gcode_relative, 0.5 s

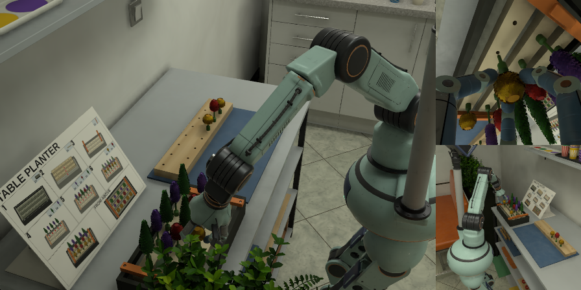R 397 486 146, 34 -10 -94, 94 2 34, 31, tips 0 -23 146, 20 12 146, -21 11 145. Base. Camera 80 1215 981, 28 -76 -59, -94 -34 0

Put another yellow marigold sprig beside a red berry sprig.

G91 G1 X2.2 Y-3.7 Z-12.8 A0.3 B-0.2 C0.0 S16.2
